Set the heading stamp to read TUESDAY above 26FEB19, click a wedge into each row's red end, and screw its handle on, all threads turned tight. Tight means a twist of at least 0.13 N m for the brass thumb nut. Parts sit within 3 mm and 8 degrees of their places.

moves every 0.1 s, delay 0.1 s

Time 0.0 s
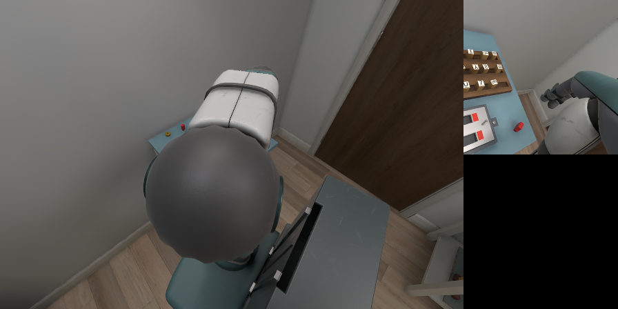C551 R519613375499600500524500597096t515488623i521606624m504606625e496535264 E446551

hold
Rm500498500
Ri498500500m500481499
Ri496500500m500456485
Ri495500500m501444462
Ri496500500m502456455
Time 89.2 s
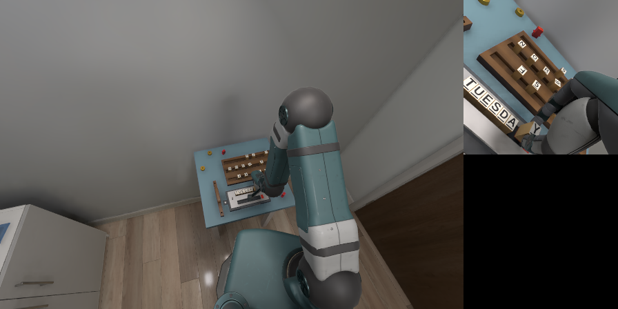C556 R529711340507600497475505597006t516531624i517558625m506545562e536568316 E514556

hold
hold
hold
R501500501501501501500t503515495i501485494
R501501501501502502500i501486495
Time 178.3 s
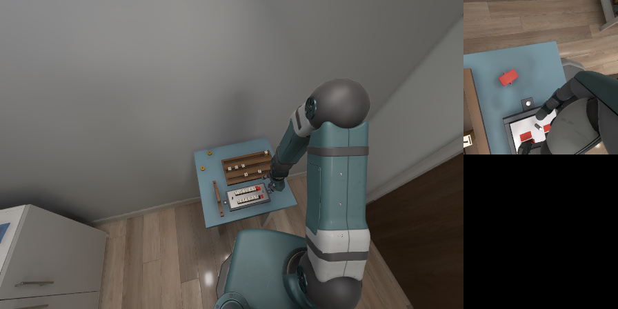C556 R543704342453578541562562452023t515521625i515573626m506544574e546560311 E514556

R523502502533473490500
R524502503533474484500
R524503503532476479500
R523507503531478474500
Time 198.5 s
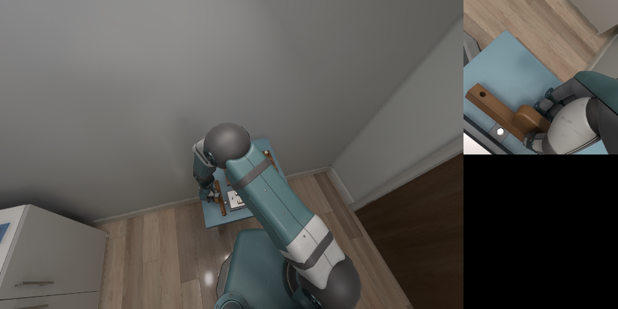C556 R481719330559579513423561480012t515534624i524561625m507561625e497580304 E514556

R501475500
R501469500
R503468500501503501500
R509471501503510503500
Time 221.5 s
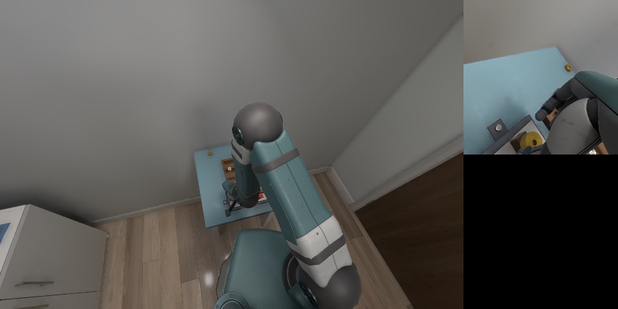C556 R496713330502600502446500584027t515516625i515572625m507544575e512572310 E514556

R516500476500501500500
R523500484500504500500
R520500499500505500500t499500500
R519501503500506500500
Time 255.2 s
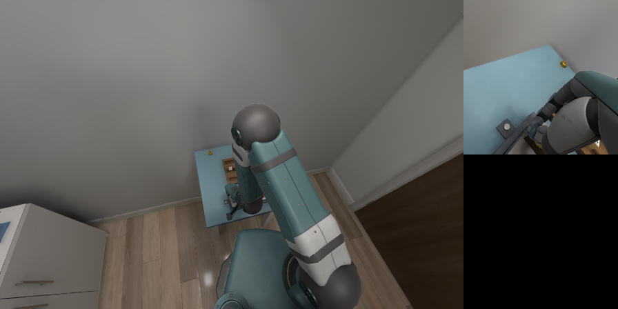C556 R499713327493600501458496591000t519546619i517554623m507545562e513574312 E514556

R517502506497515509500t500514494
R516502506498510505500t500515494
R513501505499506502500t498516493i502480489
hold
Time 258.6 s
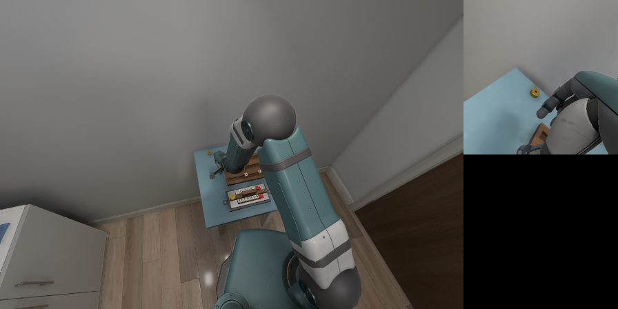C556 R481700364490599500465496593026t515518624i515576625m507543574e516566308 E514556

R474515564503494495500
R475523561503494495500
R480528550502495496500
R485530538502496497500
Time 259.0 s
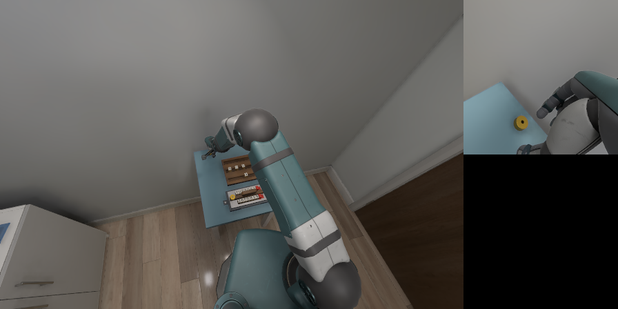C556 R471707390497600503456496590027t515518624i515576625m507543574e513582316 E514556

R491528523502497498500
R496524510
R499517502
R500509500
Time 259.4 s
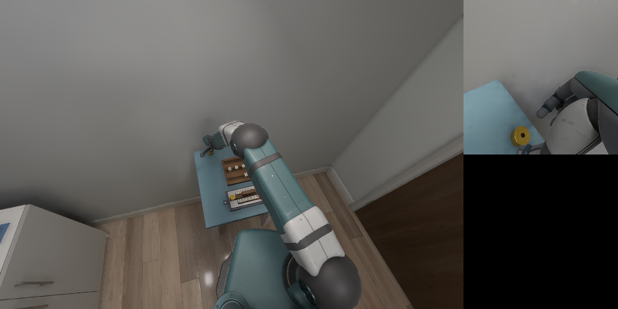C556 R467718399500600504453497588027t515518624i515576625m507543574e511599321 E514556

R500503500
hold
hold
R501504499t500504500i500497500
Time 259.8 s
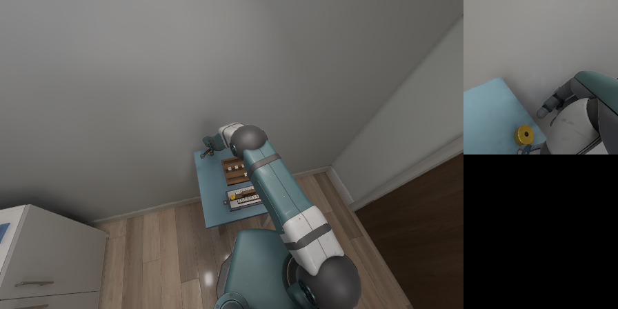C556 R467719399500600504453496588027t515518624i515576625m507543574e510601322 E514556

R501507499t500506500i500495500
R500509500
R499509500t500504500i500496500
R500507500t500504500i500496500
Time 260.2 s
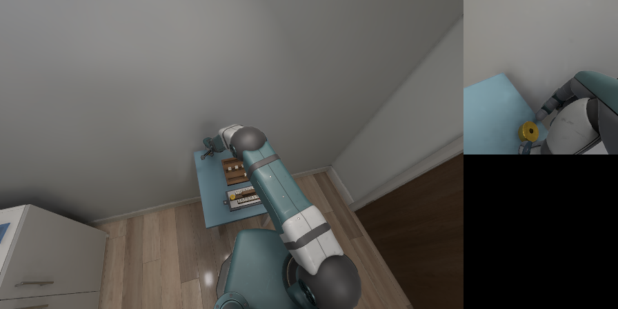C556 R467722399500600504453496588019t515523624i515572625m507543574e510603322 E514556

Ri500496500
Rt500504500i500496500
R500500500t500504500i500496500
R500498500t500505500i500496500
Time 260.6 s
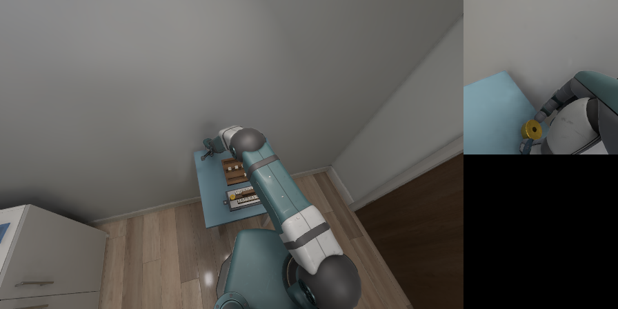C556 R467723399500600504453496588014t515526624i515568625m507543574e510604322 E514556

R500493500t500505500i500496500
R500483500t500502499i500498499
R501473499t500506498i501493498m500500498
R506465495t501511496i502488496m500500497
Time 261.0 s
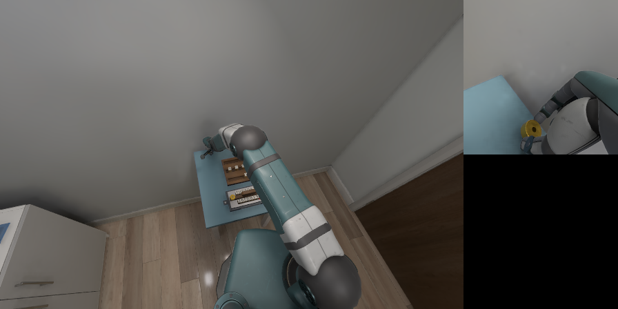C556 R467718399500600504453496588011t515528625i515566625m507543574e510601322 E514556

R513462489500501500500t501513497i502488497
R524465479500502500500m500500497
R535470470500503500500m500500497
R545480462499505500500i501488497m500500497
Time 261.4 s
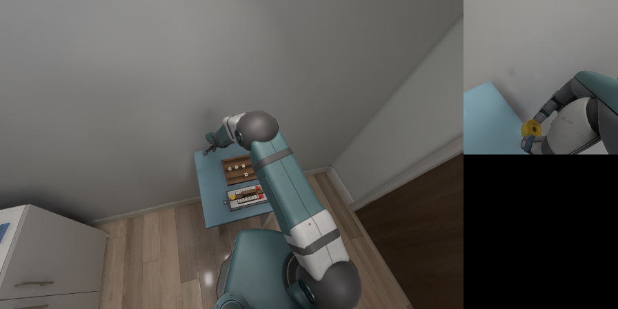C556 R475703392500600505455495589009t516530624i516565625m507543571e514585318 E514556

R552489456499506500500m500500497
R554496454499506500500
R555500454499507499500m500500497
R555501455499508499500
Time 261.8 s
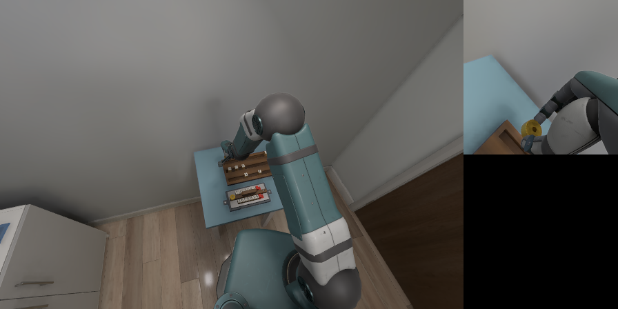C556 R496699374500600505462495593009t516530624i515565625m507543567e522569312 E514556

R555501454499508500500m500500497
R555501454500509500500
R555501455500510499500
R553502457499511499500m500501498
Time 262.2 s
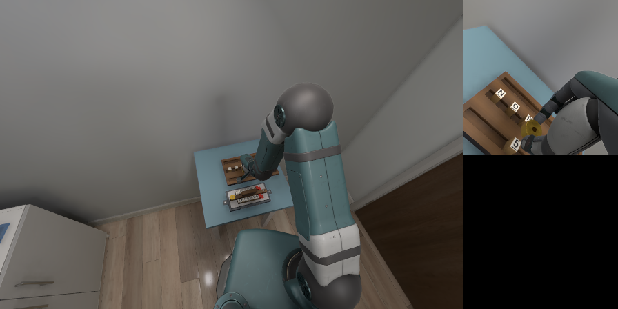C556 R518699354500600505474495597009t516530624i515565625m507543564e532562310 E514556

R549504461499511500500
R539510469499509500500
R528515478499507499500
R516519488
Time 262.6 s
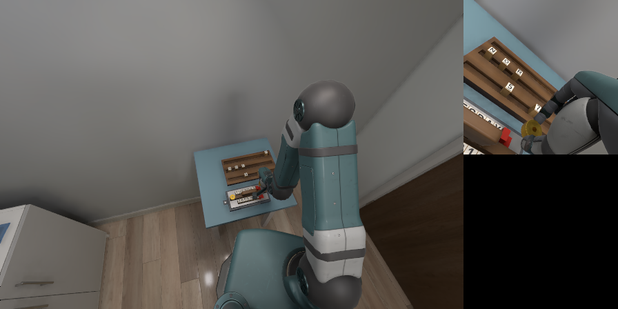C556 R536702339501600504488496599010t516530624i515565625m507544563e541561312 E514556

R507520495500502500500
R503516499500501500500
R502510501
R501504500
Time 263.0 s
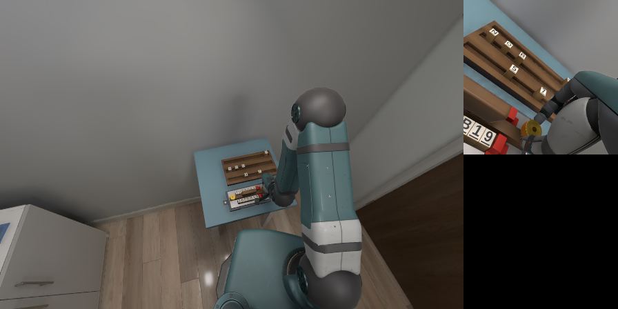C556 R539709337501600504491496600010t516530624i515565625m507544563e544570318 E514556

hold
Rt499511496m500501500
R500500500
hold
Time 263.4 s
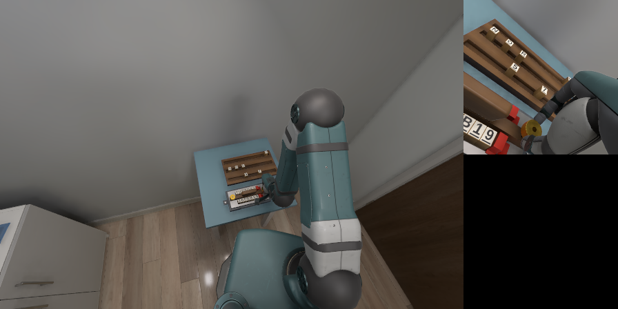C556 R539710337501600504491496600010t515530624i515565625m507545562e544571319 E514556

R501501500499500500500
R501502500
R501503501499500499500
R501503501
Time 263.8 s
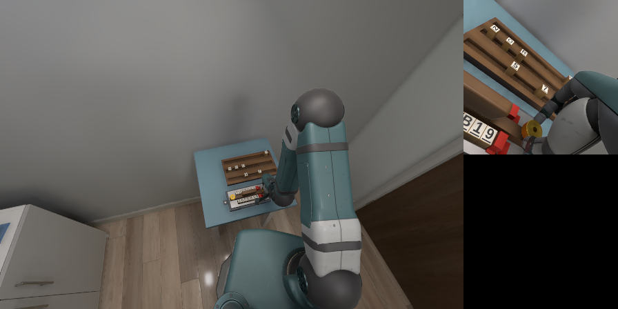C556 R539710337502600503491497600010t514530624i515565625m507545562e544571319 E514556

R500503500499500500500
R500504500
R500504500t501511497
hold
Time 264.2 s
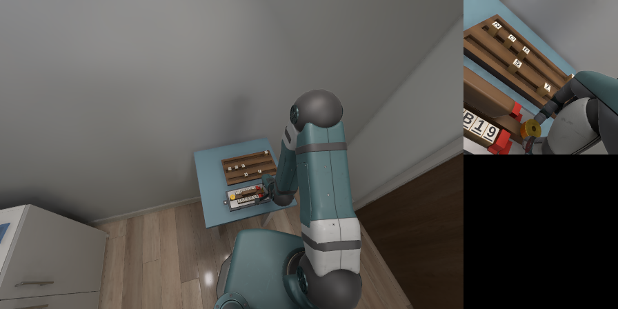C556 R539712337502600502491498600010t514530624i515565625m507545562e544572320 E514556

R500501500
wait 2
R499502499500499500500t501506499i501494499
R497502499t501500500i500500501
R496502499500499500500t500498500i500502500
R495502499500498500500t500496500i500504500
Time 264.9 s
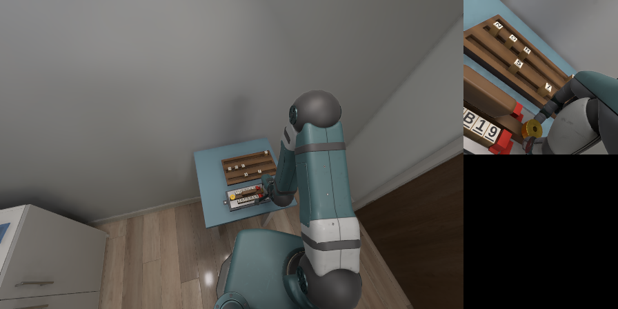C556 R538712337502600502490498600011t514529624i515566626m507545562e543573320 E514556

R493501499500498500500t500493500i500506499m500500502
R492500498500498500500t501493500m500499506
R496500492
R501500486m499500506
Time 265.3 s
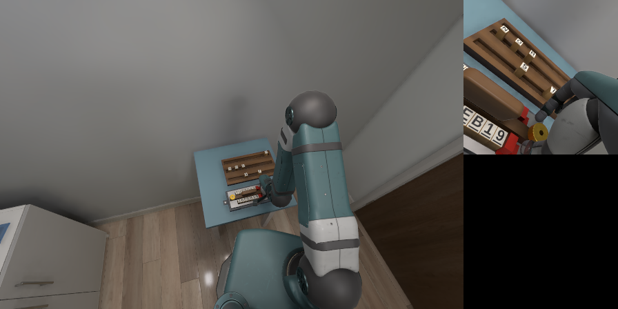C556 R536713337502600502488498599020t514523624i515571625m507545565e541573320 E514556

R509500491500503500500m499500506
R516500498500505500500
R520500497500506500500t500500501i500496500m500499504
R518500495499506500500i500493500
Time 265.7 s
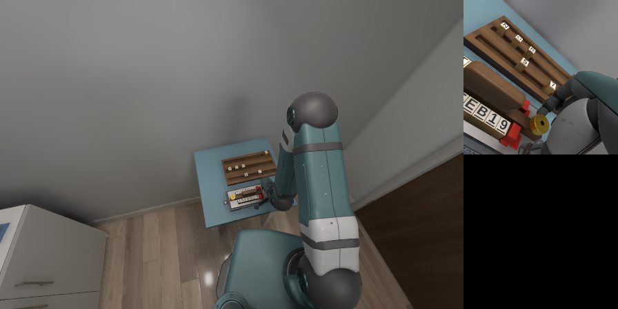C556 R539713333502600503491498600025t515521624i515578626m506544572e544574320 E514556

R507500512499502500500i501492500
R494500530500498500500i501493500
R486500524500496500500i500498500
R483499508500495500500i500501500
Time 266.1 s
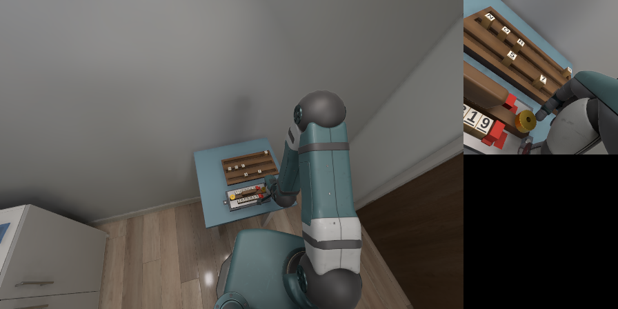C556 R542713339502600502494498600021t515521625i515571626m506543574e546573320 E514556

R482499504501494500500t502502500
R483500504501495500500t504505499i500502500
R493500489t504508499
R506500471500501500500t502509499
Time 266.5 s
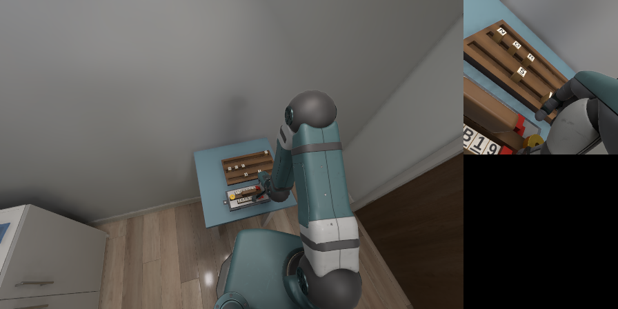C556 R535713341502600502486498599027t515515625i516572626m506543574e541573320 E514556

R515500475500504500500
R518500491500506500500t499500500
R519500496499506500500t499498500
R517500495499506500500i500493499
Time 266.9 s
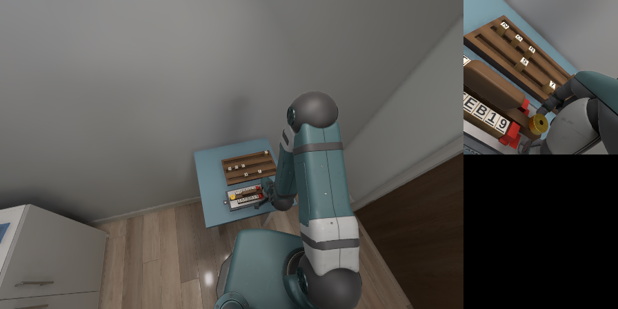C556 R539713334502600503490498600022t516524624i515578626m506543574e544574321 E514556

R507500512500502500500i500492499
R494500530500498500500i500493499
R486500524500496500500i500498500
R483500508500495500500i500501500
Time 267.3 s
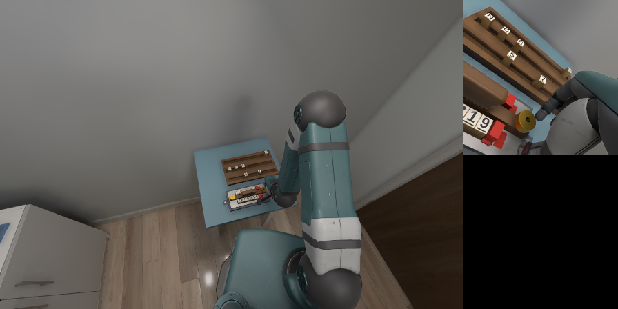C556 R542713339502600502494498600021t516522624i515571625m506543574e546573320 E514556

R482499504501494500500
R483499505501495500500t503505500
R493500489500498500500t502508500i500501500
R506500471500501500500
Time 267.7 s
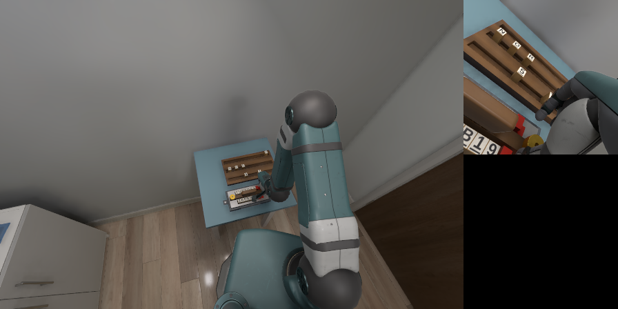C556 R535713341502600502486498599027t515516625i515572625m506543574e541573320 E514556

R515500475500504500500t501505499
R518500491500506500500t499500500
R518501496499506500500
R517500495500506500500t499497500i500493499
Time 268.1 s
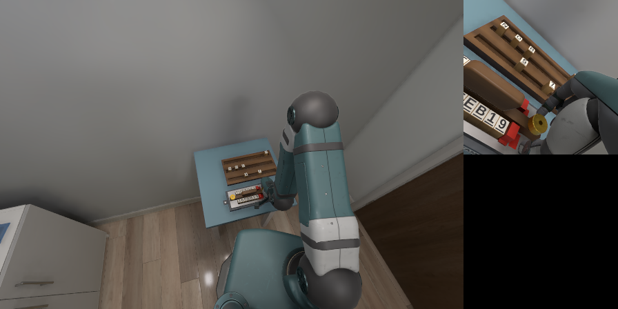C556 R539713334502600502490498600022t516524624i515578626m506543574e544574321 E514556

R507500511500502500500
R494500530500498500500t500499500i500494500
R486500525500496500500i500499500
R483500508500495500500i500501500
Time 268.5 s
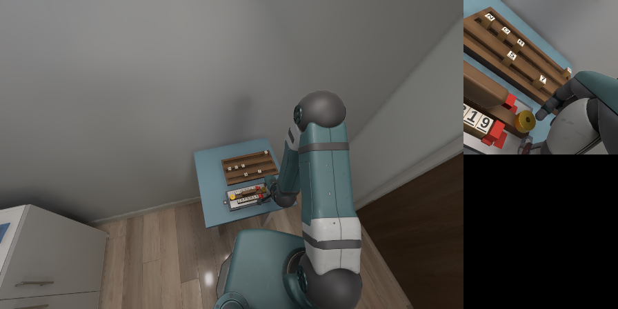C556 R542713339502600502494498600022t515521624i515571625m506543574e546573320 E514556

R482499503500494500500
R483500504500495500500t503505499
R493500489t503508499
R506500471501501500500t501508499
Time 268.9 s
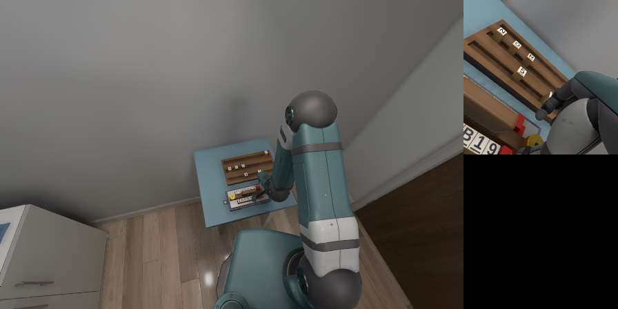C556 R535713341502600502486499599027t515516625i515572625m506543574e541573320 E514556

R515500476500504501500
R518500492500506500500t499500500
R519500496499506500500t499498500
R518500491500506500500i499494500
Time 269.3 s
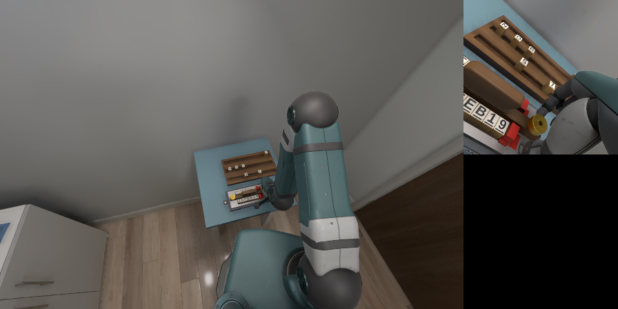C556 R539713334502600503491498600022t516523624i515577625m506543574e544574321 E514556

R511500492i500493500
Ri500494500
R501500500i500498500
Ri500501500
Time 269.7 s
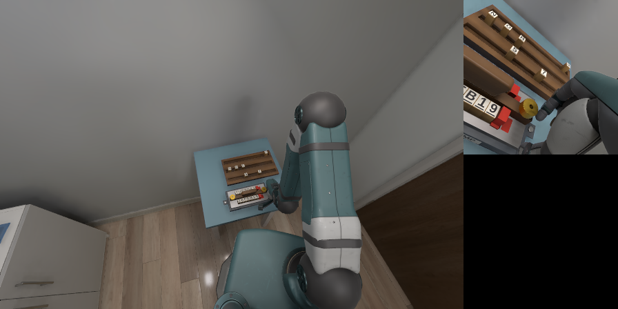C556 R544713331502600502496498600021t515521624i515571625m506543574e547575321 E514556

hold
hold
R496500519500499500500
R491500535500497500500
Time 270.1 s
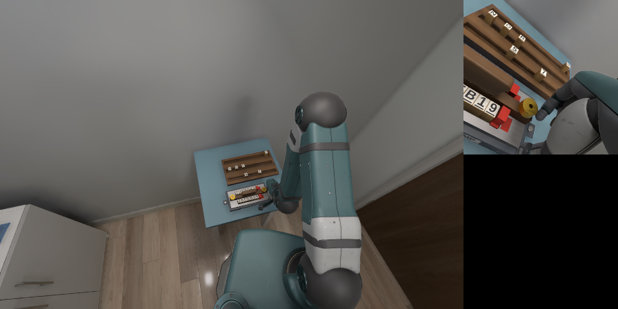C556 R544713331502600502496498600022t515521624i515572625m506543574e547575321 E514556

R485500526500496500500
R482500507500495500500
R481499504500495500500
R483500505500495500500t504505501
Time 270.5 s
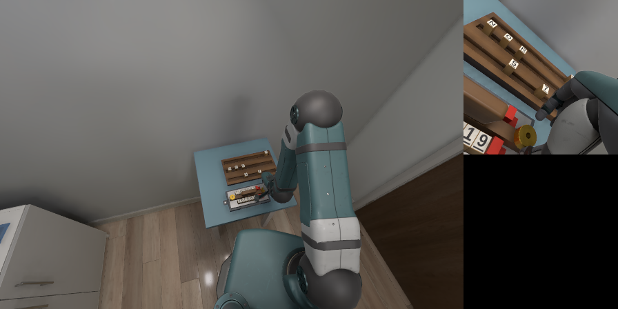C556 R538713340502600502490498600026t512517624i515572625m506543574e543573320 E514556

R493500489t504508500
R504500471500501500500t502509500
R513500475500504501500t500505500
R518500490500506500500t499500500
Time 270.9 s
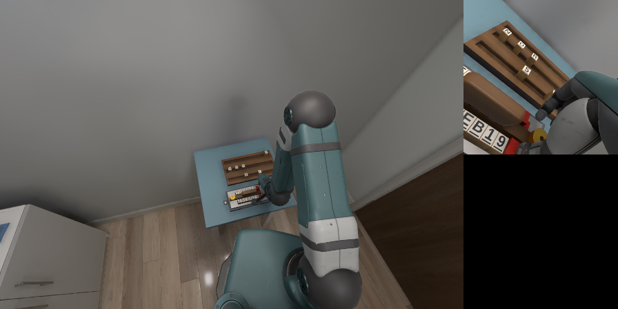C556 R536713335502600502487498599022t516522625i515572625m506543574e541573320 E514556

R519501495500506500500
R517500494500505500500i500493499
R507500511
R496500530500499500500i501493499
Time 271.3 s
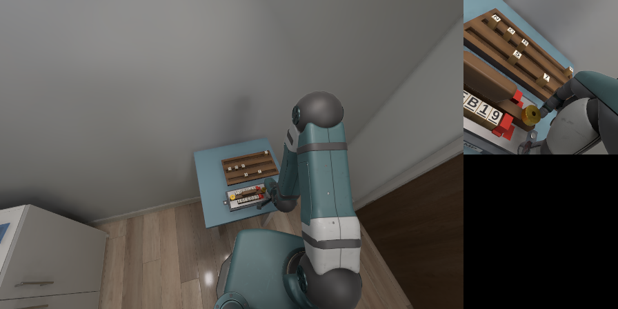C556 R542713332502600502495498600023t516522625i515576626m506543574e546574321 E514556

R487500525500496499500i500498500
R483500508500494500500i500501500
R482499504500494500500
R483500506500495500500
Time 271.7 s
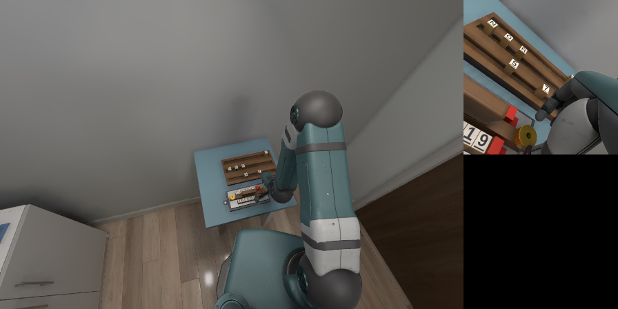C556 R538713340502600502490498599025t513517625i515571625m506543574e543573320 E514556

R493500490t503507499
R504500471500501501500t501509499
R513500474500504501500t500504499
R518500490500505500500t499500500
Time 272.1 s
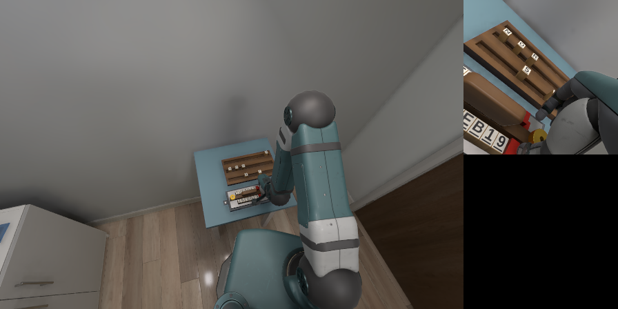C556 R536713335502600502487498599022t516521624i515573625m506543574e541573320 E514556

R519500495500506500500
R518500494500505500500i500493500
R508500511i500492500
R496500530500499500500i501493500
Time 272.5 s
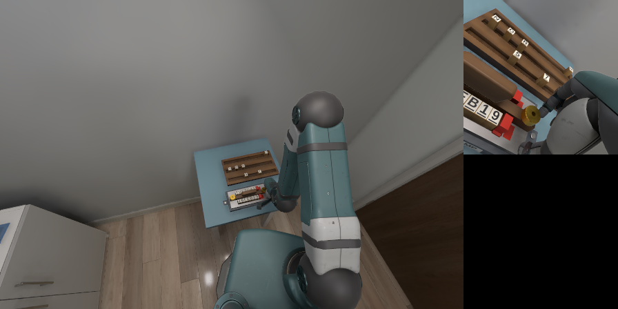C556 R542713332502600502494498600023t515522624i515577625m506543574e546574321 E514556

R486500526500496500500i500498500
R482500509500495500500i500501500
R482499504500495500500
R484500505500495500500t504505500
